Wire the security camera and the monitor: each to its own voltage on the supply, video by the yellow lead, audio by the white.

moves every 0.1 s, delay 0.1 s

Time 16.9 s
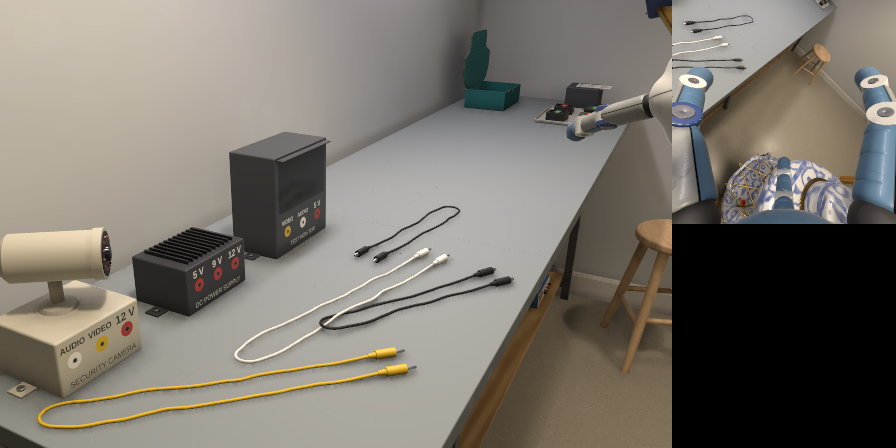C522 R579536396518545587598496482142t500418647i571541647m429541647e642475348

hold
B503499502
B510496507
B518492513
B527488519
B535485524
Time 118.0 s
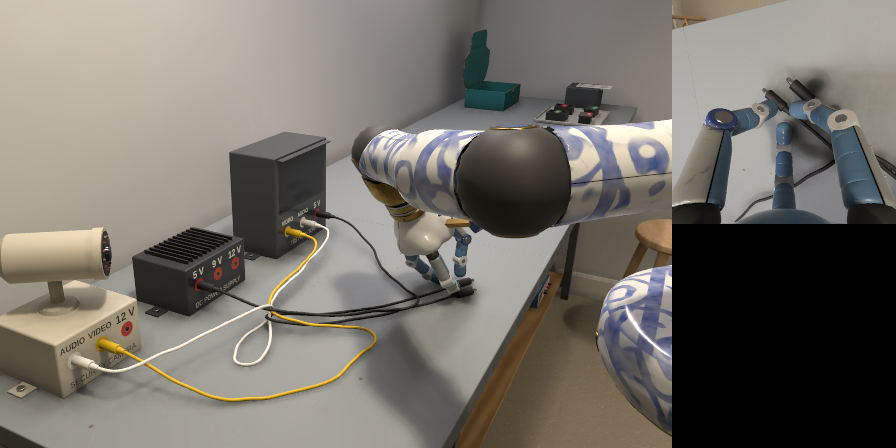C522 R546611474547584527427554458015t500485647i513508647m485509646e540543381

Rt500505500i495497500m504498500
Rt500501500m504498500
Ri500500499m504498500
Ri501501499m504498500
Rt500502499i498499499m501500500
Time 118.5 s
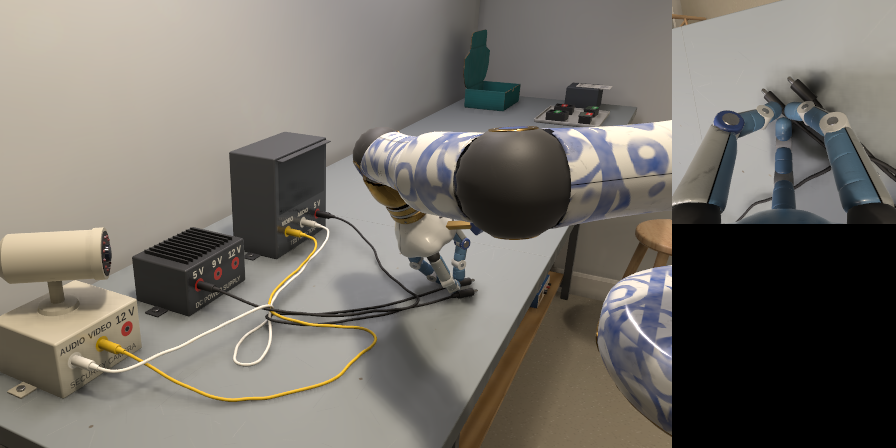C522 R547611474547584527427554458005t500488647i509505647m491505647e540543381

Rt500508497i490495496m507497496
R501499500
R501495500t500507497m506497496
R500491500
R500486500t500505497i492496495m506497496
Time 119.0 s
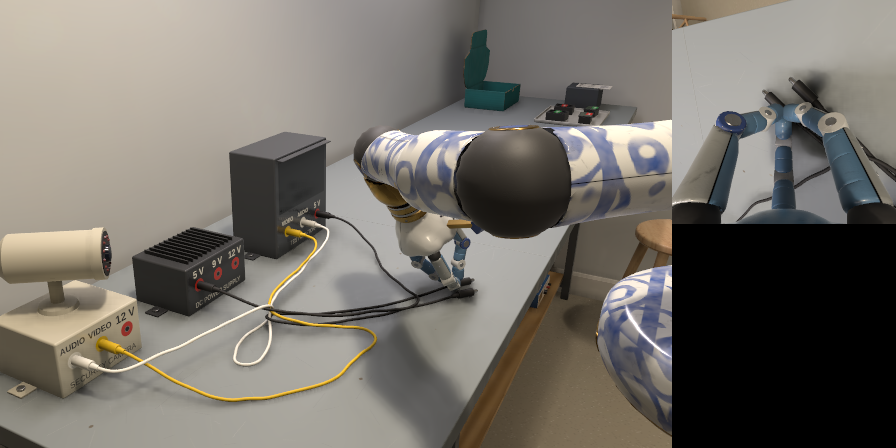C522 R547611474547584527427554458000t500492646i506503646m493504646e540543381

R500484500t500506497i491495495m508496496
R500486500500501500500t500507496i490495494m509495495
R500489500t500508496i489494493m510495494
R500494500i488493493m511494494
Rt500509496i487493492m512494493
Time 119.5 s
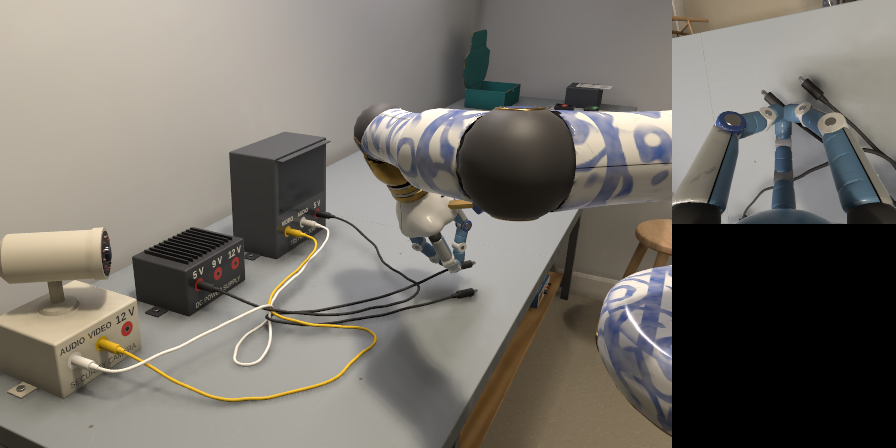C522 R547604474547584527427554459000t500492646i506503646m493503646e540538381

Rt500510495i486492491m513493492
Rt500511494i484492490m514493491
R500499500t500512493i483491489m515492490
R495494499500499500500i482490488m516492489
R488489498500497500500t500513492i481490487m517491488
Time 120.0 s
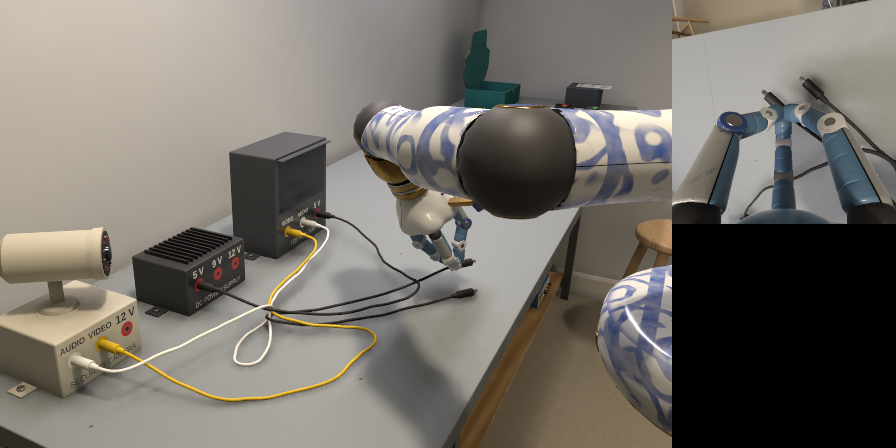C522 R547603474547584526427554459000t500493646i506503646m493503646e540538381

R479488495500492500500t500514492i480489486m518490487
R471488492500485500500t500515491i479489485m519490486
R472491492500480500500i479488484m520490486
R477494493500477500500t500516490i478488483m521489484
R481497494500476500500t500517490i477487482m522489484
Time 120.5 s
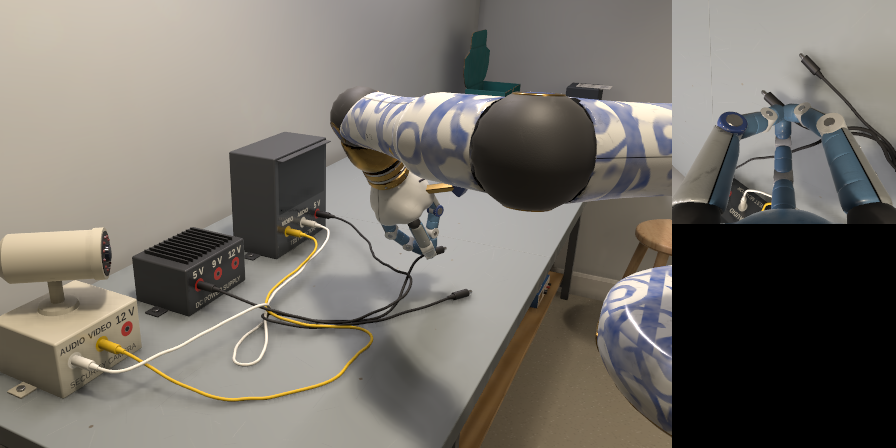C522 R535597471541584536437554444000t500493646i506502646m493503646e542535375

R482498494500477500500t500518489i476487481m523488483
R483498494500477500500i475486480m523488482
R483498495500476500500t500519488i474486479m524487481
R483499496500476500500t500519487i473485477m525486479
R483499496501477501500t500520487i472485477m526486479e508487490
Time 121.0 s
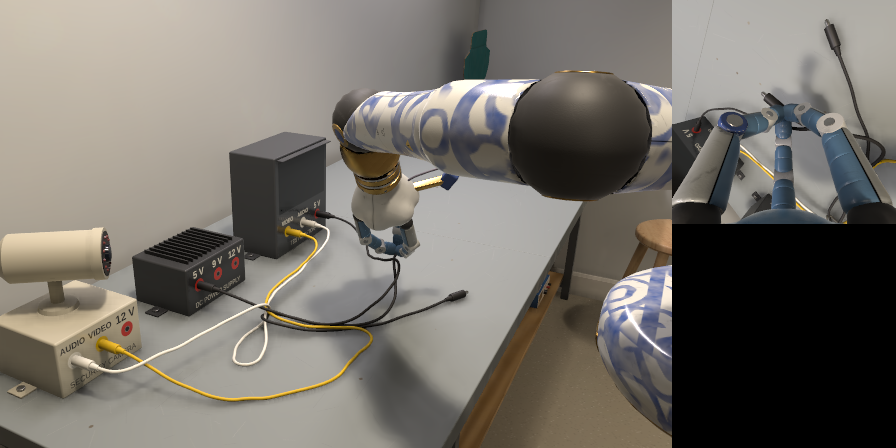C522 R524596468521584550469554422000t500494645i506502646m494503646e547529366

R483499496501477501500i472485476m526486478e508486491
R483500496500477500500
R483500496500476500500
R483500496500476500500
R484501497500477500500
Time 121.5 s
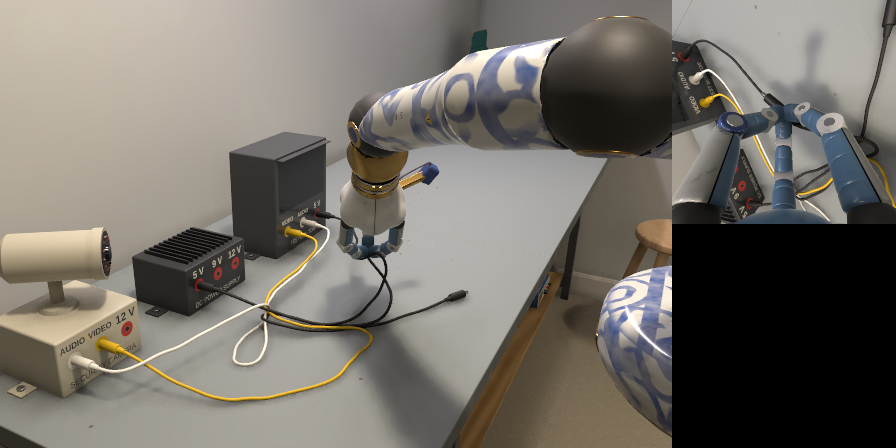C522 R514596467499584554503554416000t500494645i506502646m494503646e550519363

R483501498500476501500
R483501498500476501500
R483502498500476500500e503468529
R482502498500476500500e502473531
R482502499499476500500
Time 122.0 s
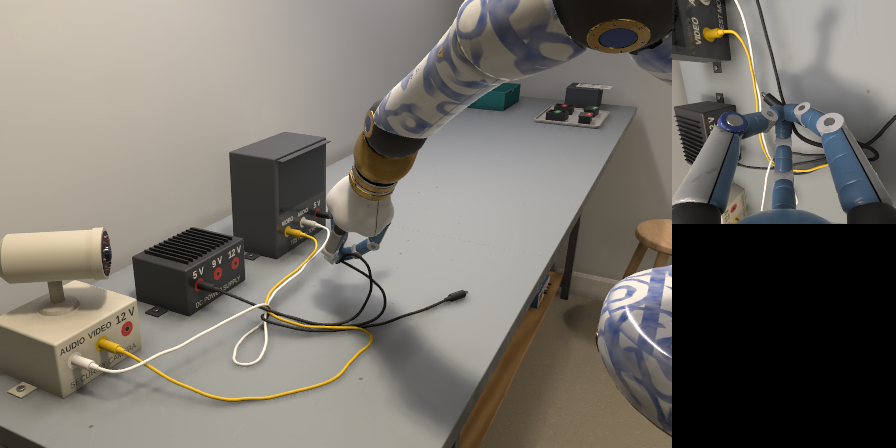C522 R504597465475584548539554426000t500494645i506502646m494503646e552502374

R481501500499476500500
R477502500500476501500
R470504501500478501500
R465506503499481500500
R466507505499488500500e486520515
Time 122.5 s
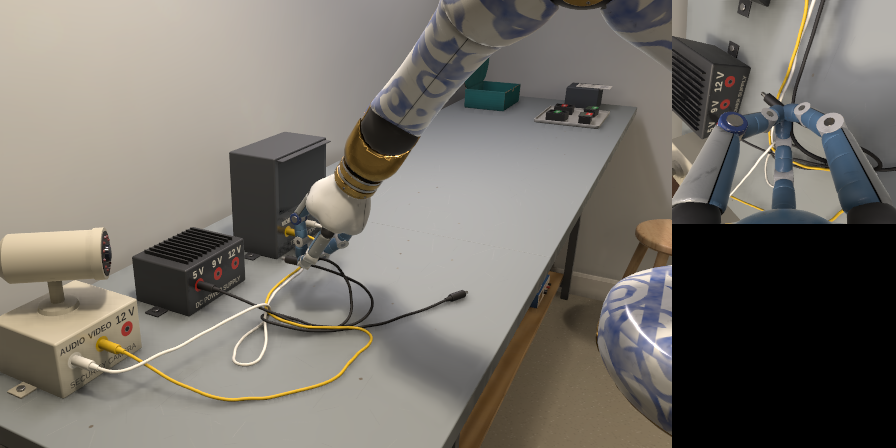C522 R490598464455584531570554453000t500494645i506502646m494503646e550497388

R472507506
R480505506500499501500
R487504505
R493502503
hold
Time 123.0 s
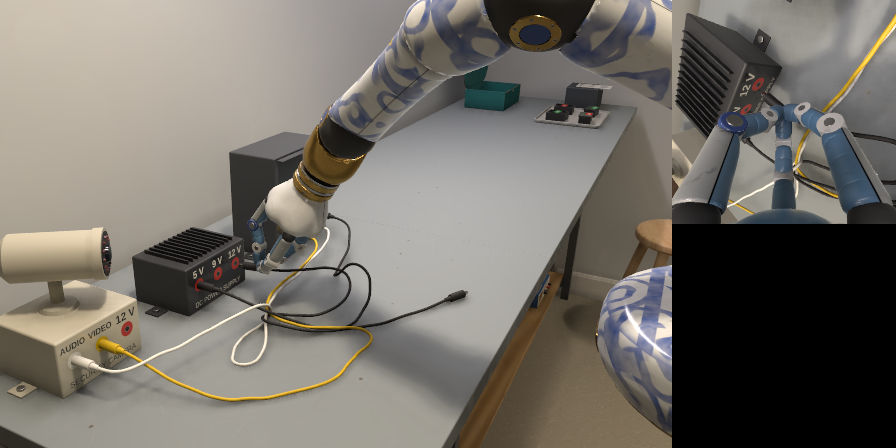C522 R476602467452584525574554460000t500494645i506502646m494503646e545506394

hold
hold
hold
R500501500501502502500
R501502501502504504500
